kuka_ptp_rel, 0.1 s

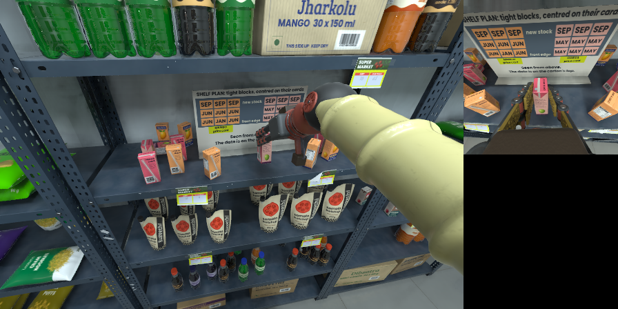R joints 8 -24 9 103 16 39 -19, 558 -24 129, 80 6 -60, 7 -100 -1, 32. Torso joints 33. Base. Head -10 32. Camera 61 176 396, 83 -15 -53, -17 -98 0

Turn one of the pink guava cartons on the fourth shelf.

PTP_REL {A1 -2.50, A2 -0.02, A3 -0.12, A4 0.13, A5 -8.19, A6 -0.16, A7 9.91}
GRIP(0.0)
